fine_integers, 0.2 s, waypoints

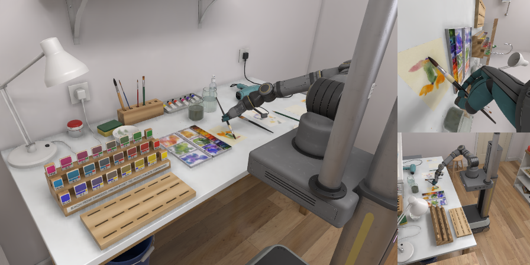R 500 -50 66, 71 -1 -71, 1 100 0, 0, tips 15 30 90, 15 47 92, 5 37 54. Base. Camera -274 776 634, 66 -57 -49, -65 -76 2
49951,-4979,6619,119,23559,-73,0,1537,2994,8969,1539,4688,9207,508,3727,5396,0,0,0

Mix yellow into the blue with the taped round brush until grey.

52720,-5074,6501,105,23579,-63,0,1597,3413,8767,1585,4316,9001,506,3683,5333,0,-1,-1
